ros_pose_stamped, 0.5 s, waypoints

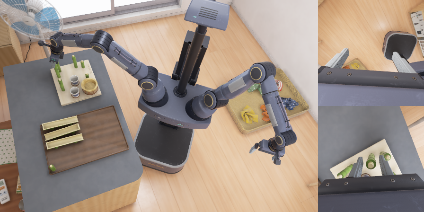R 75 -799 167, 9 -30 -95, -96 -28 0, 40. L 306 497 275, 0 0 -100, 0 -100 0, 110. Camera 938 -37 1509, -51 -4 -86, -27 95 12
right_pose: {position: {x: 0.0747, y: -0.7986, z: 0.1665}, orientation: {x: 0.790, y: -0.592, z: 0.126, w: 0.095}}
right_gripper: {position: 0.0399}
left_pose: {position: {x: 0.3060, y: 0.4968, z: 0.2751}, orientation: {x: 1.000, y: 0.000, z: -0.001, w: 0.000}}
left_gripper: {position: 0.1100}

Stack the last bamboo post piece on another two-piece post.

right_pose: {position: {x: 0.0849, y: -0.7945, z: 0.2340}, orientation: {x: 0.793, y: -0.588, z: 0.126, w: 0.095}}
left_pose: {position: {x: 0.3059, y: 0.4970, z: 0.2752}, orientation: {x: 1.000, y: 0.000, z: -0.001, w: 0.001}}
